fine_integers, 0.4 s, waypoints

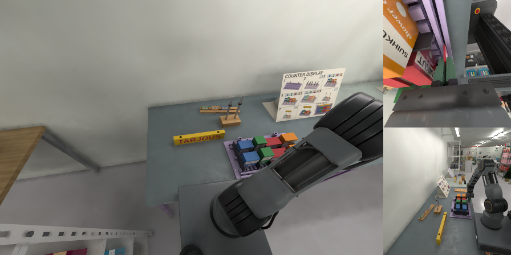R 216 -325 74, 0 26 -97, -100 -4 -1, 3. Base. Camera 14 157 709, 61 -8 -79, -13 -99 0
21649,-32513,7390,-21241,20345,2678,300,0,0,0

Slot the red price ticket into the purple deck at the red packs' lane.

21880,-32546,6450,-21251,20342,2658,46,16,0,0
